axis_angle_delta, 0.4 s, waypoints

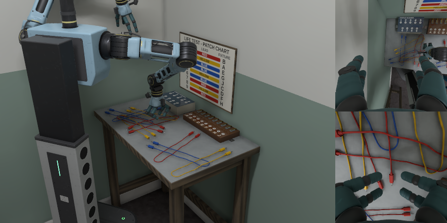R 330 -278 50, -2 -4 -100, 90 -43 0, 32, tips 19 -23 109, 19 25 110, -19 24 110, -19 -25 110. L 445 -62 500, 29 2 -96, -51 -84 -17, 112, tips 19 66 131, 19 -66 131, -19 -66 131, -19 66 131. Base. Camera -1132 -926 853, 84 34 -43, 37 -93 -2

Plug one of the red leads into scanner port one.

right position: 0.1 0.0 -0.8; rotation: 0.50 -0.86 0.10 0.3; gripper: 1.8; thumb: 0.0 0.6 0.0; index: 0.0 -0.7 -0.1; middle: 0.0 -0.7 -0.1; ring: 0.0 0.7 -0.1
base: 0.0 0.0 0.0
